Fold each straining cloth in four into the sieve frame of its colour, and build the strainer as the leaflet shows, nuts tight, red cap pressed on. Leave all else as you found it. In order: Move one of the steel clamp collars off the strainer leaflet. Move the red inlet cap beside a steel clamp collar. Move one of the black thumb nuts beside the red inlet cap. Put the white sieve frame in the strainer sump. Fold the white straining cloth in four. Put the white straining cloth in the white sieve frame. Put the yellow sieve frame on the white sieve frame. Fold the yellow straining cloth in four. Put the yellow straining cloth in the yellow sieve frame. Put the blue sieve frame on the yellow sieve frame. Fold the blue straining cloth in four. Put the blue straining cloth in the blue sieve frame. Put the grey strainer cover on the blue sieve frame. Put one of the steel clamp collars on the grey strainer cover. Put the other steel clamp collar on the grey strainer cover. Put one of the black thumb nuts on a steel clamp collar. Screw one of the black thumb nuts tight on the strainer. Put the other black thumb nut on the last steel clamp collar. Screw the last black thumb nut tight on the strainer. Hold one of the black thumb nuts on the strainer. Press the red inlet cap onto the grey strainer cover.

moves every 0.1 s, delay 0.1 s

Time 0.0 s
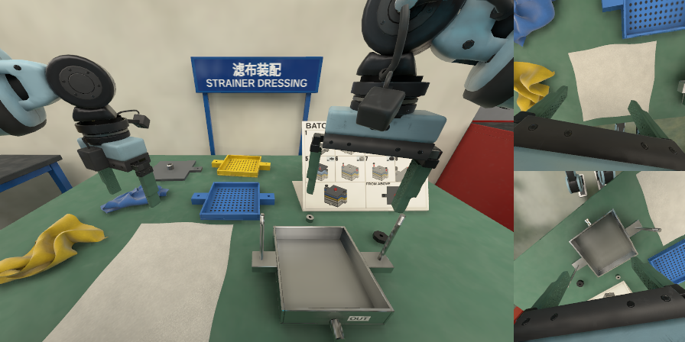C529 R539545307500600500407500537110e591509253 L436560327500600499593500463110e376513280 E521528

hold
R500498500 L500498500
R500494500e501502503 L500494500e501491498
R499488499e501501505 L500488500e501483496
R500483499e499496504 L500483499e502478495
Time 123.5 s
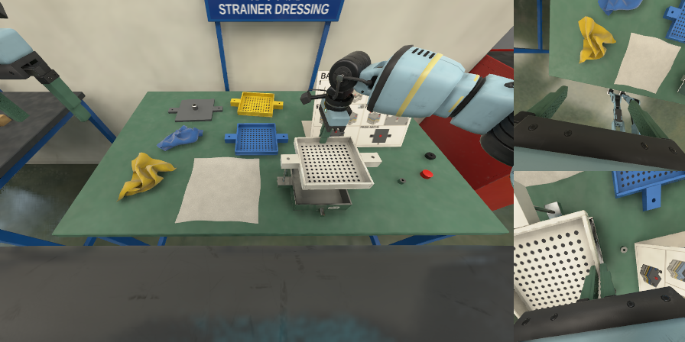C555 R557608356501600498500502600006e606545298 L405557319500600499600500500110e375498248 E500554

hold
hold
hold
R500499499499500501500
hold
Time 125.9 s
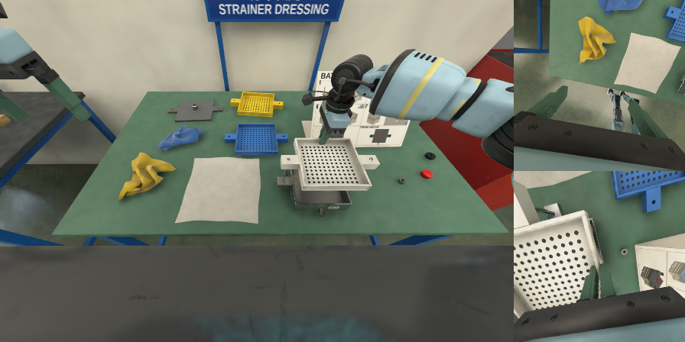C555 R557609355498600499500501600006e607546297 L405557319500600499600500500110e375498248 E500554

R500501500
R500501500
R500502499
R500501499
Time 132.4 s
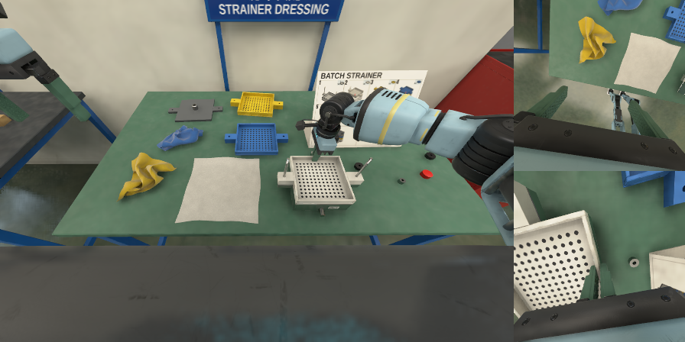C555 R557632355498600499500501600006e604557298 L405557319500600499600500500110e375498248 E500554

R500502500
R500504499
R500499500
hold
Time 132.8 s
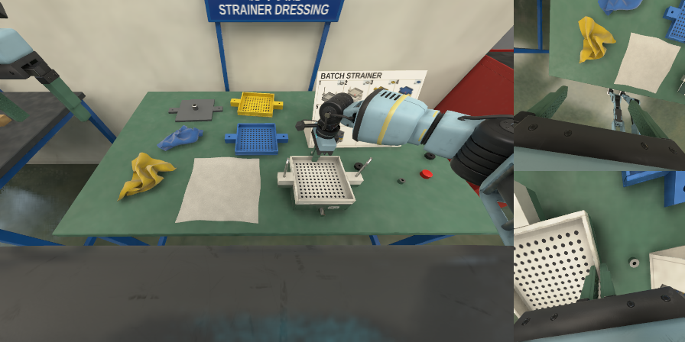C555 R557632356498600499500501600006e604557298 L405557319500600499600500500110e375498249 E500554

hold
hold
hold
hold
R500500499500500500524
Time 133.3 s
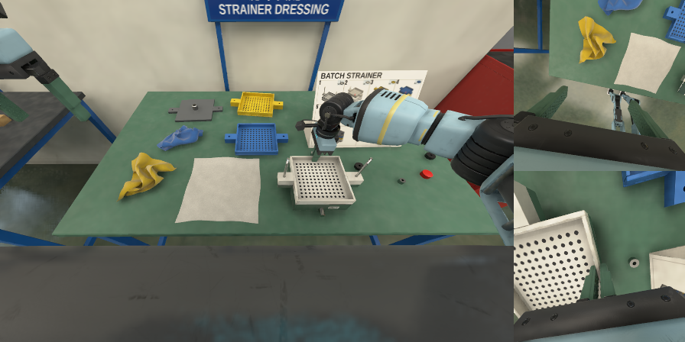C555 R557632356498600499500501600006e604557298 L405557319500600499600500500110e375498248 E500554

hold
R500500499500500501500
hold
R500501500500500500500
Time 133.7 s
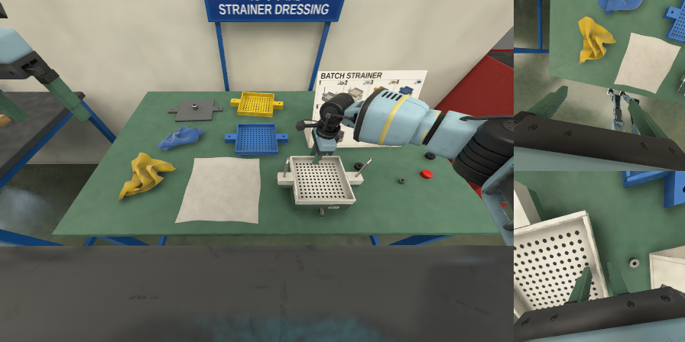C555 R557632355497600499500501600030e604557298 L405557319500600499600500500110e375498248 E500554

hold
R500500500
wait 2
R500496500500500500515 L504502501500503500460
R500492500 L508504501500506500460
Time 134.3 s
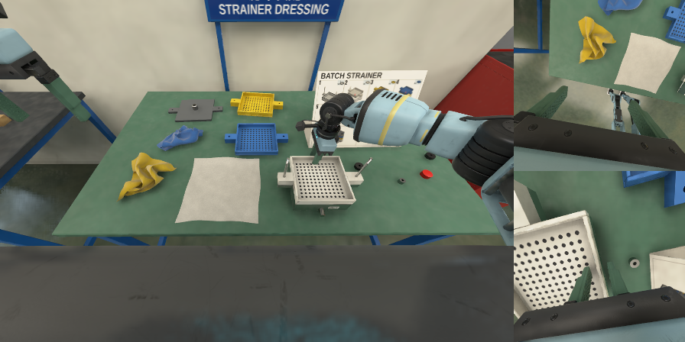C555 R557632355498600499500501600030e604557298 L405557319500600499600500500110e375498249 E500554

R500487500 L513507502500509500460
R500482500 L518509503500511500460
R500478500 L522511504500514500470
R500476500 L524513505500516500500
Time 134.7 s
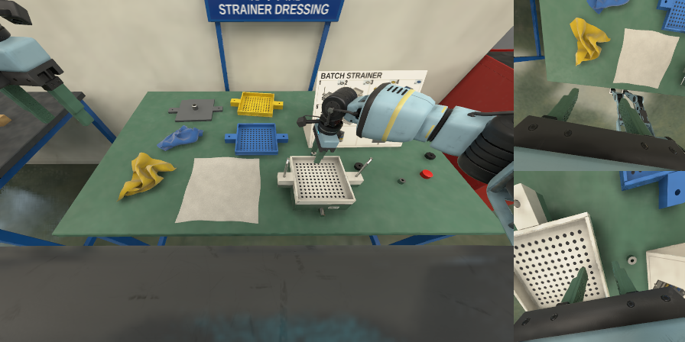C555 R557626355498600499500501600045e606554297 L411561320500600499599500485059e378497253 E500554

R500475500 L525514505500517500500
R500475500 L525513505500517500500
R500475500 L525513505501517499500
R500475500 L526513505501517499500
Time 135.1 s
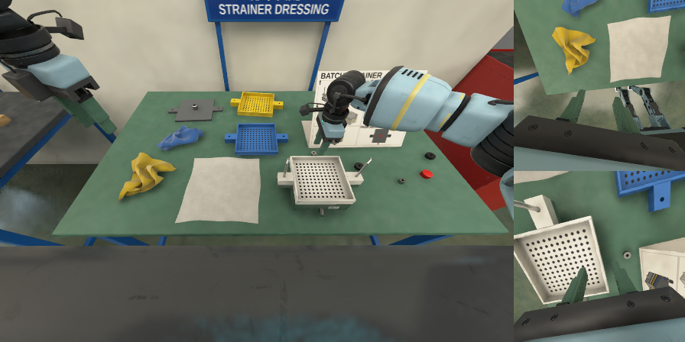C555 R557616355498600499500501600045e607550297 L421566322499600499593500463050e381497258 E500554

R500475500 L526514504500517500500
R499476499 L525513504500517500500e509506520
R498478498 L525513505500517500500e505512520
R496480496 L525513505500517500500e505514521
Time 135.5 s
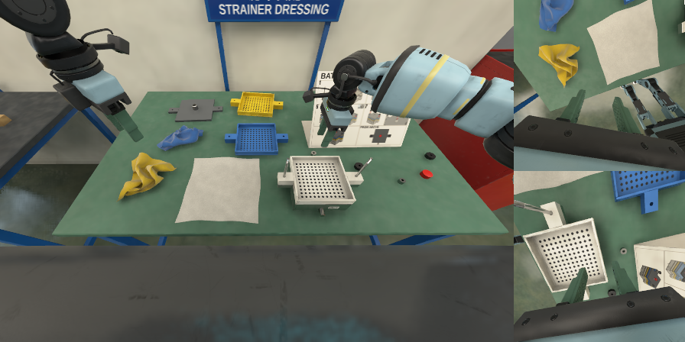C555 R556604355498600499500501600045e607544297 L433572324499600499578500438050e386500269 E500554

R494483494 L525514505500517499500e506515521
R492484493 L525513505501517499500e506515520
R490488490500500499500 L525514505501517500500e508516521
R488489489 L525513505500517500500e509515520
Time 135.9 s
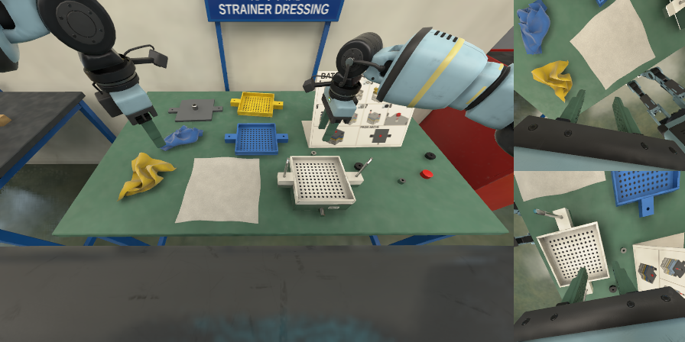C555 R554598353498600499500501600045e607542296 L443578326500600499562500422050e388504276 E500554

R486494487 L525514504500517500500e510518521
R484494486 L525513504500517500500e509518519
R483497483 L525513505500516500500e511518519
R482498483500500499500 L525513505500516499500
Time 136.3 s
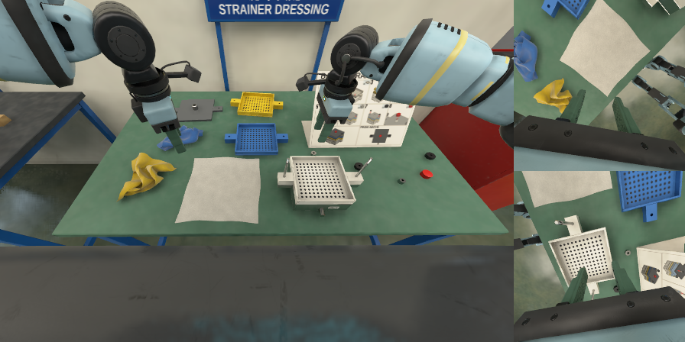C555 R547594346498600500500500600045e607539297 L455584328499600499537500407050e394514287 E500554

R482498483 L525513505500517499500e516512517
R483498483e496499502 L525513504501517500500e511529519
R486498487500499500500e496495502 L520511503501513500500e505543518
R490499491 L514508502500510500500e501551515
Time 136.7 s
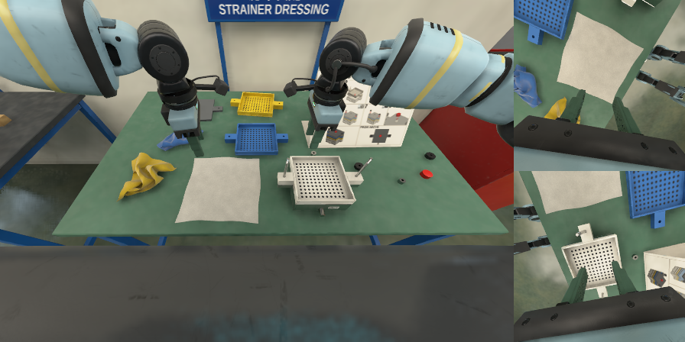C555 R540593339499600500499500600045e604538298 L466590330500600500512500401050e399526295 E500554

R492499492 L508506502500507499500e500555511
R493499494 Le499536505
R495500496
hold
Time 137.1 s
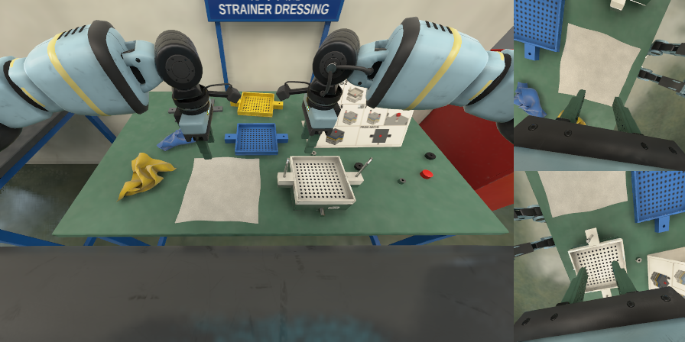C555 R536592336499600500499500600045e604537298 L469591331501600500504500400050e399540298 E500554

R500500499
hold
hold
R500500500500500499500
B500504500
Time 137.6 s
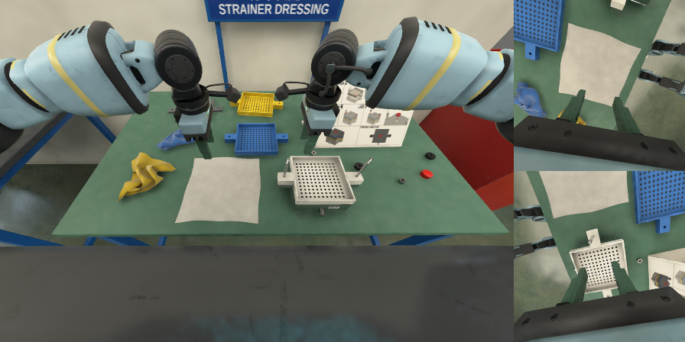C555 R536592336500600500499500600045e603537298 L469592331501600500504500400050e399540298 E500554

B500511500
B501518501
R497500500500500500500 B501523501
B501528501
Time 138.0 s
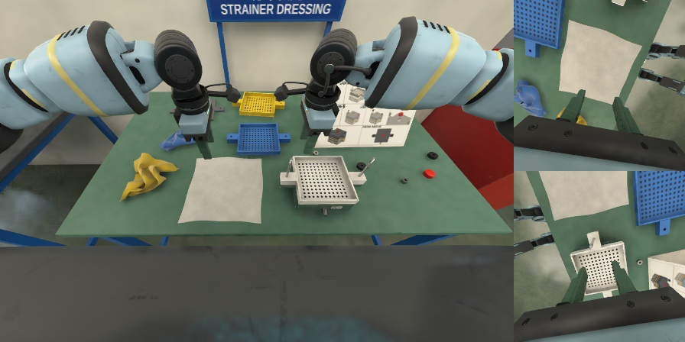C555 R536592336500600500499500600045e601537298 L469591331500600500504500400050e397540298 E500554

B501532501
B501534502
B501534502
B501532501
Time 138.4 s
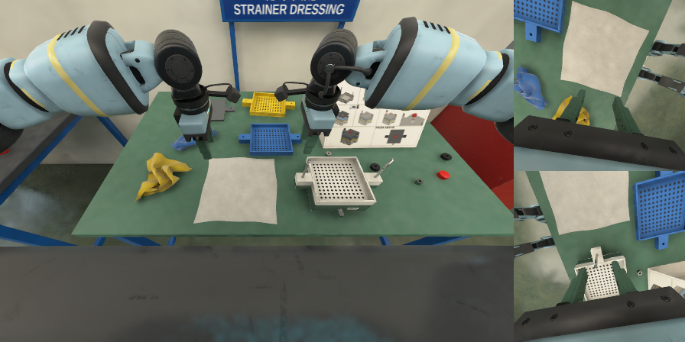C555 R536592336500600500499500600045e603537298 L469591331500600500504500400050e399540298 E500554

B501529501
L501500500 B501525501
B501520501
B500514500
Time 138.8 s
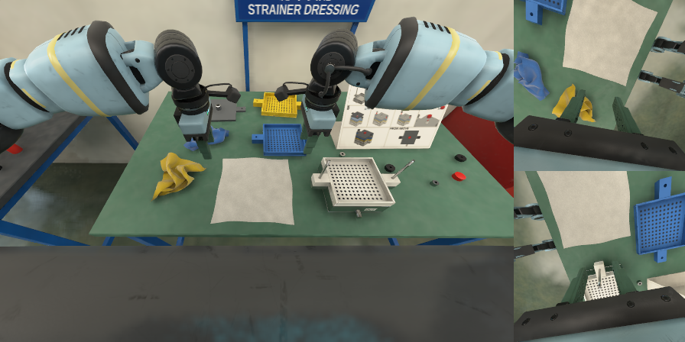C555 R536592336500600500499500600045e603537298 L469592331501600500504500400050e398540298 E500554

B500507500
hold
hold
hold
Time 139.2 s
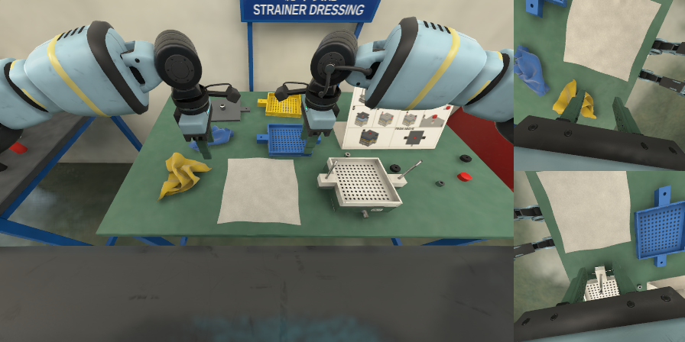C555 R536592336500600500499500600045e603537298 L469592331501600500504500400050e399540298 E500554

hold
hold
hold
hold
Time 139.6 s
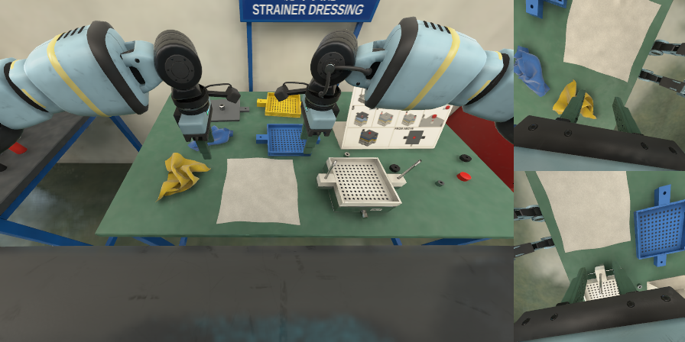C555 R536592336500600500499500600045e603537298 L469592331501600500504500400050e399540298 E500554

hold
L499500500
L497500501500500501500
L494499502501500502500
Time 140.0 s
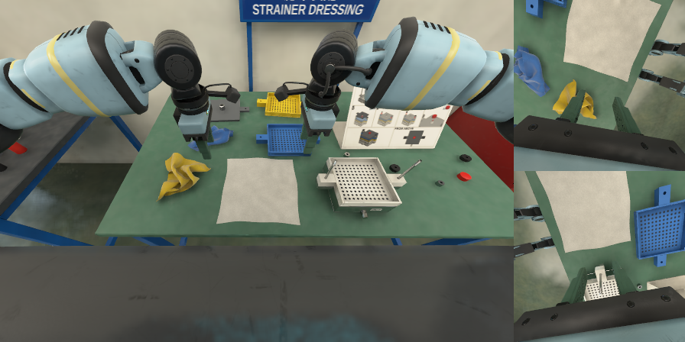C555 R536592336500600500499500600045e603537298 L469592331500600500504500400050e399540298 E500554

L492498503501500502500
L489498503501499503500e496491497
L485497504501499504500e496488496
L483496504502499505500e495487495
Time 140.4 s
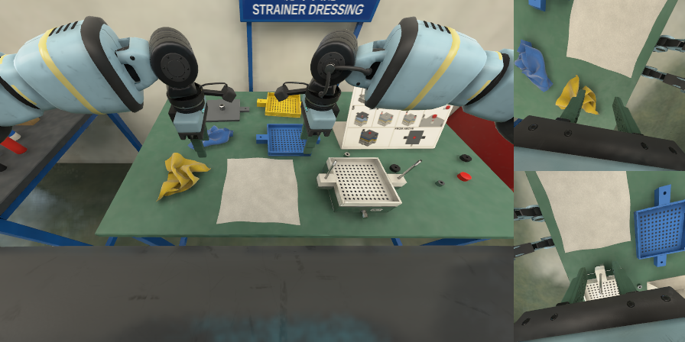C555 R536592336500600500499500600045e603537298 L465591332496600501505502400050e398538297 E500554

L480495505502498505500e494486494
L477496505502498506500e494486494
L473493506502498507500e492485492
L470492505502498507500e492484491
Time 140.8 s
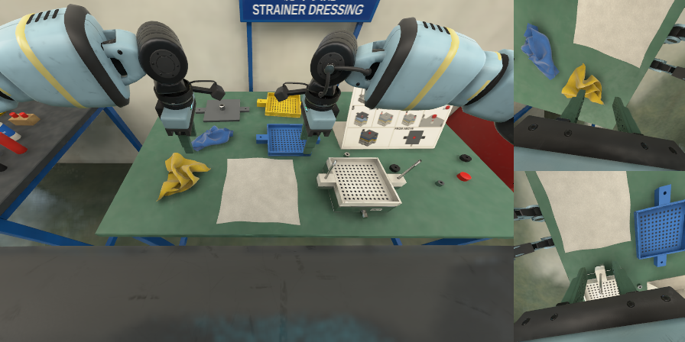C555 R536593336500600500499500600045e603537298 L454588335487599504508505400050e394531294 E500554

L468490505502497507500e491482489
L465490504502496508500e491481488
L462488504501496508500e490481486
L459487502501496508500e488482484
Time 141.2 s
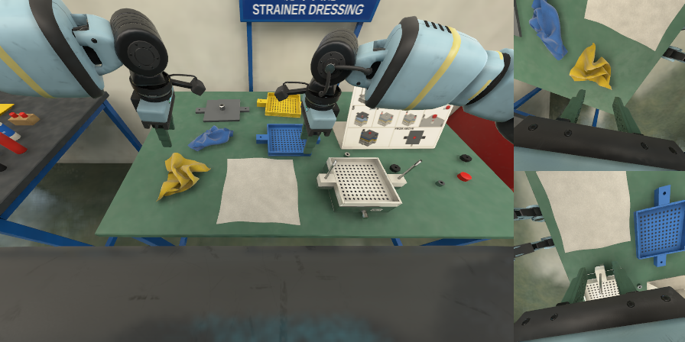C555 R536593336500600500499500600045e603537298 L438584336475597506512509401050e390523288 E500554

Re500500500 L457484501502495508500e488479481
L455487497501494508500e489481481
L454483496501494507500e488480478
L452483493500493507500e487483477
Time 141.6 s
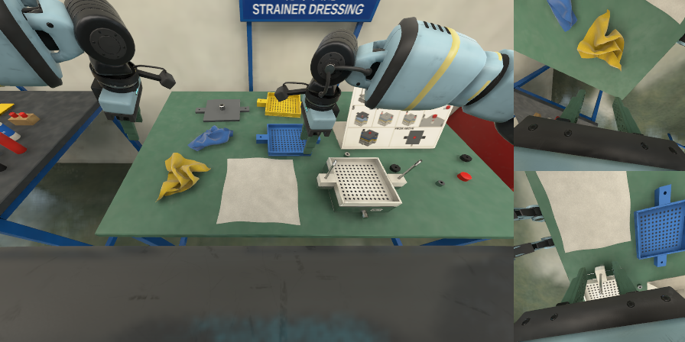C555 R536592336500600500499500600045e603537298 L419577336464593505519513403050e384514279 E500554

L451484491500492506500e486485475
L451485488500492505500e486486473
L451485484499492505500e486488472
L451486481499492504500e486490471
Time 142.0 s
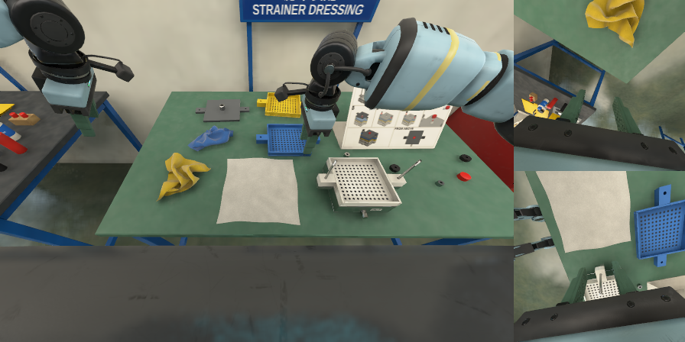C555 R536593336500600500499500600045e603537298 L400571331458591501528514405050e380510271 E500554

L452488478499492503500e486492469
L454491475498491502500e486495469
L457494473498491500500e486498469
L459497471498492499500e486501469
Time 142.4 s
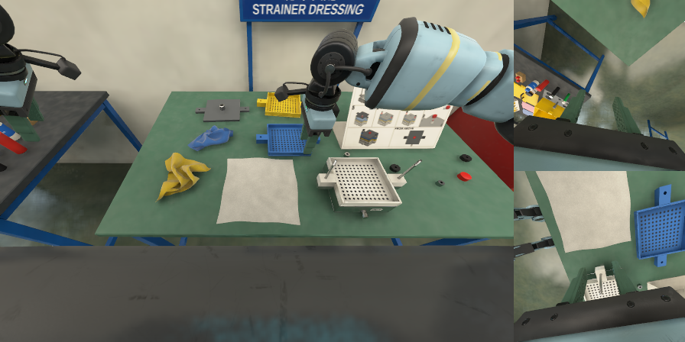C555 R536592336500600500499500600045e603537298 L377566320456590493541513410050e372506254 E500554

L462502469497492498500e487503470
L466505469497493497500e488506471
L471508469497493496500e488509472
L475512469496494494500e488513474
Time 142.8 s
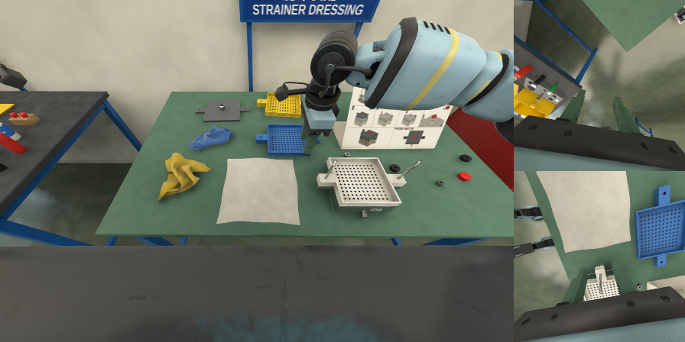C555 R536593336500600500499500600045e603537298 L362569306462591484551507414050e366509240 E500554

L479515471497495493500e489514475
L484518473497496493500e490516478
L489520477498496493500e491518481
L493522481499497492500e491521482
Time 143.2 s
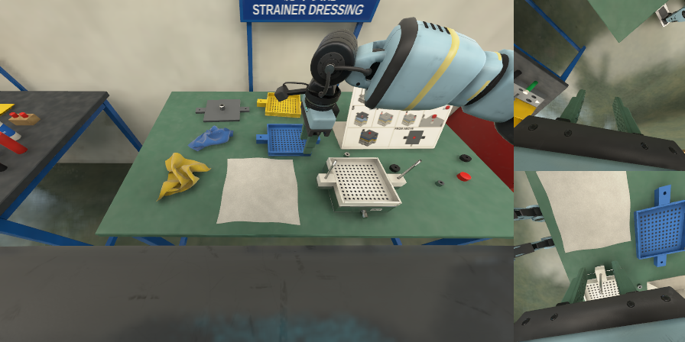C555 R536592336500600500499500600045e603537298 L355576295474594479557497418050e361517230 E500554

L497524485499497492500e492522486
L500524489500497493500e493522490
L503524494501497493500e493524491
L506523499502497494500e494524495
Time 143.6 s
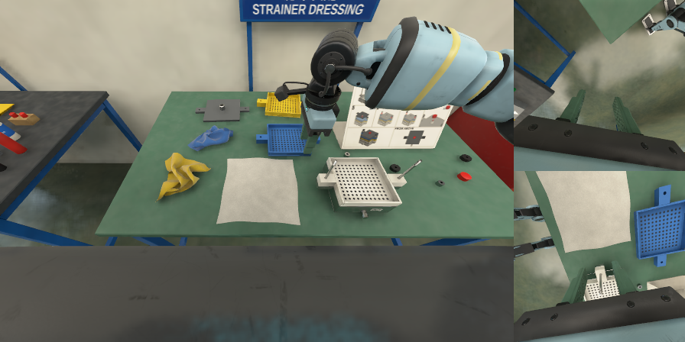C555 R536592336500600500499500600045e603537298 L355585290485596478560491420050e358524226 E500554

L509523503503497494500e495524497
L511522507503498495500e496523500
L513519509503498495500e497521503
L515518511503498496500e498519505
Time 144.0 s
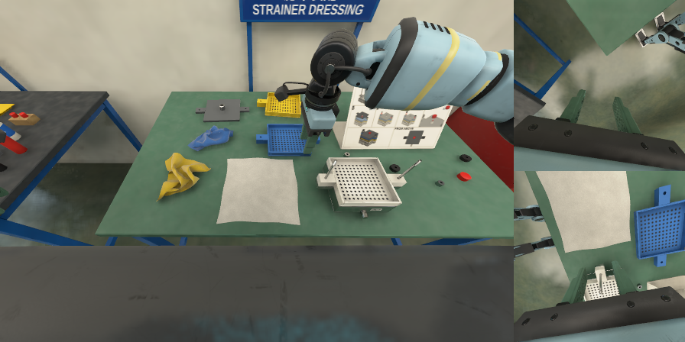C555 R536592336500600500499500600045e603537298 L360596292495598482562489422050e356537225 E500554

L516516514504499496500e498519506
L517514515504500496500e499516509
L517511516503500497500e500512509
L518512515502501498500e499513512
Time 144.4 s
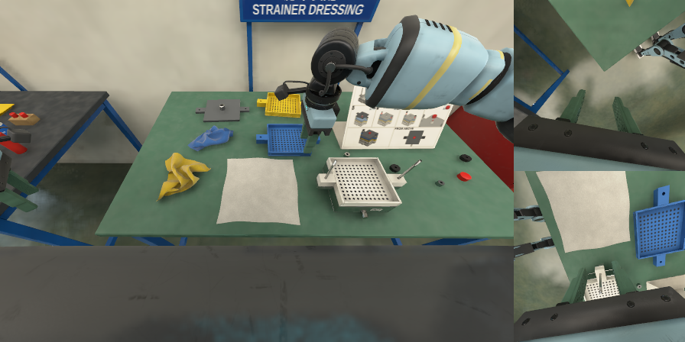C555 R536592336500600500499500600045e603537298 L367603298501599487562490422050e355544229 E500554

L518508516503501498500
L518507516503501498500
L517505516503502499500e501510513
L516503515503502500500e501504513
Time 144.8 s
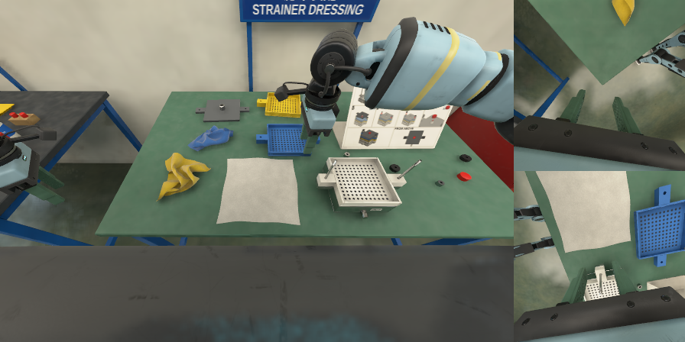C555 R536593336500600500499500600045e603537298 L375606305503600491560492420050e356549235 E500554

L515502515503502500500e501501512
L515502513502502499500e502502513
L514500512502502500500e502501512
L513499512502502500500e502500511
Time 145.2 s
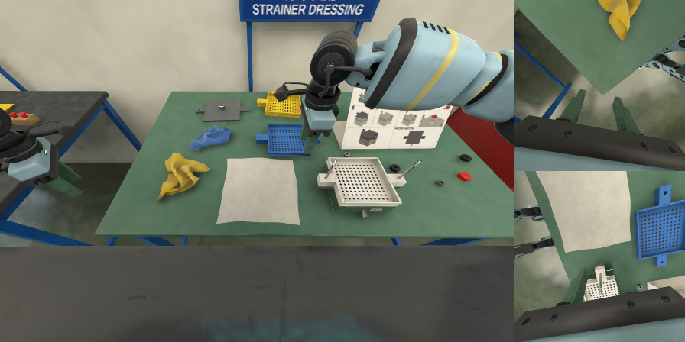C555 R536592336500600500499500600045e603537298 L381606311502600495558494419050e357550240 E500554

L512500511502502501500e502500511
L510499510502501501500
L509498509502501501500
L507498508502501500500
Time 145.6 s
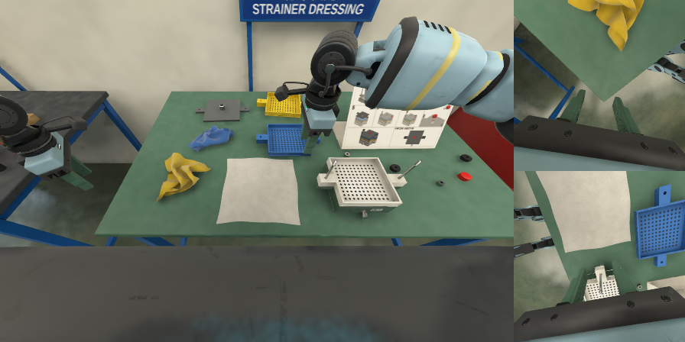C555 R536592336500600500499500600045e603537298 L385606315501600497556497417050e357550244 E500554

L507499506501501500500
L505499505501501501500e501497504
L504498505501501501500e501495504
L503498504
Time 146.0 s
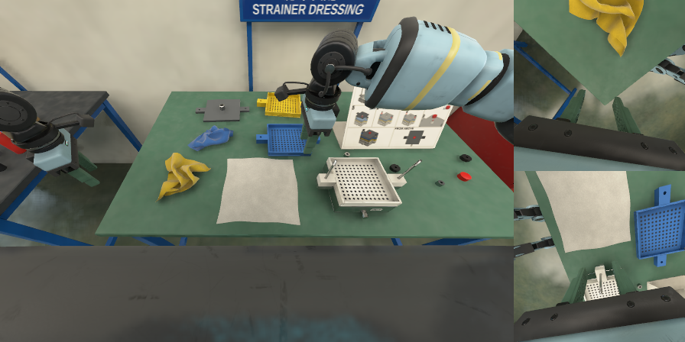C555 R536592336500600500499500600045e603537298 L388605318500600500555499416050e358550247 E500554

L503500502
hold
hold
L500500500500501500500
